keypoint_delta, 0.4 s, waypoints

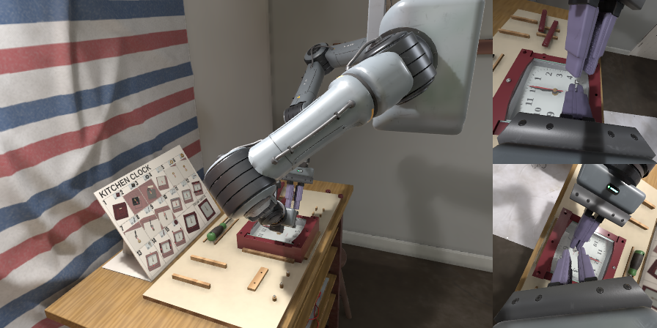R 109 557 1022, -20 88 -42, -95 -27 -12, 16. L 95 596 992, 35 62 70, 90 -1 -44, 2. Base. Camera 697, -2 37 93, 100 6 0

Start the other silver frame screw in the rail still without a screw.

R496518492 L500500500496500502504500498
